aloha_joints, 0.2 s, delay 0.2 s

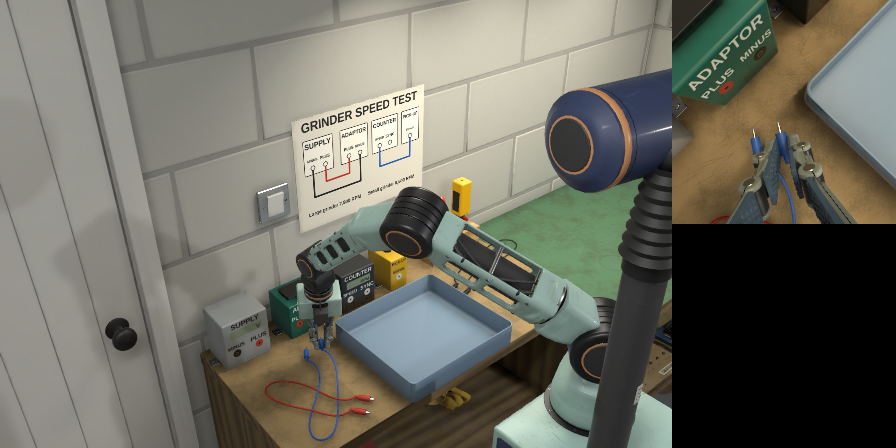R joints -41 54 -31 86 22 37 37, 622 165 52, 22 -13 -97, -50 -86 0, 12. Torso joints 429. Base. Camera -401 815 1045, 72 -50 -49, -59 -81 -5
[-0.716, 0.951, -0.544, 1.495, 0.386, 0.644, 0.646, 0.08, 0.429, 0.000, 0.000, 0.000]

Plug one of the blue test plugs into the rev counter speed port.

[-0.482, 0.727, -0.397, 1.650, 0.305, 0.587, 0.158, 0.00, 0.429, 0.000, 0.000, 0.000]
